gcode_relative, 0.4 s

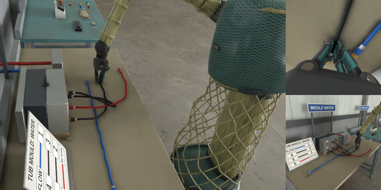R 769 -313 20, 3 -9 -100, 99 12 2, 12. Camera 1036 1191 925, -30 -78 -54, -95 28 12

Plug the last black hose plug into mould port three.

G91 G1 X2.1 Y7.1 Z37.6 A0.0 B0.2 C4.4 S0.0
